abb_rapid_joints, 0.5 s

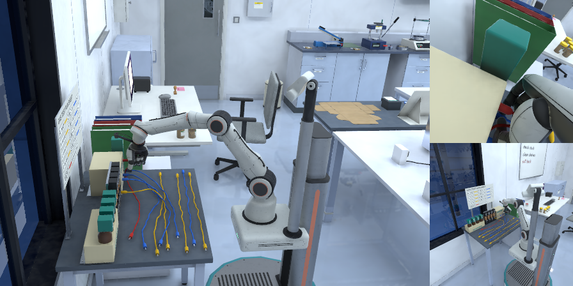R joints 24 33 76 -40 64 67, 704 -329 42, 21 22 -95, -3 -97 -23, 0, tips 23 53 154, 26 79 156, 9 64 89, -14 61 79, -31 59 72. Torso joints 347. Base. Camera 559 1735 1109, -14 -91 -40, -99 13 4
MoveAbsJ [23.8,32.8,76.0,-40.2,64.0,66.6], vmax, fine, tool0;
g_MoveTo 0.0;
Set_thumb [23.1,53.4,153.6];
Set_index [26.0,79.3,156.2];
Set_middle [9.1,63.9,88.8];
Set_ring [-14.1,61.1,79.4];
Set_little [-31.1,59.3,71.9];
Set_torso [347.2];
Set_base [0.0,0.0,0.0];

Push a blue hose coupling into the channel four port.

MoveAbsJ [22.5,35.8,71.3,-42.7,68.3,70.3], vmax, fine, tool0;
g_MoveTo 0.5;
Set_thumb [28.5,74.6,142.0];
Set_index [30.5,58.2,143.3];
Set_middle [9.1,64.0,88.7];
Set_ring [-14.2,61.5,79.1];
Set_little [-30.3,58.8,72.5];
